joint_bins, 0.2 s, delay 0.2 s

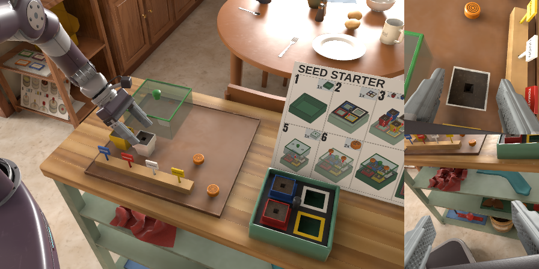R joints 53 48 13 129 65 55 -9, 289 -216 1024, 33 80 -50, 92 -40 -4, 94. L joints 59 39 56 59 -127 -52 -147, 372 435 931, 46 -46 -76, -70 -71 0, 65. Torso joints 833. Base. Camera 284 -286 1609, 25 66 -71, 92 -39 -4

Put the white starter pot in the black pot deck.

128 128 128 128 128 128 128 255 127 134 128 124 130 130 126 176 128 128 128 128
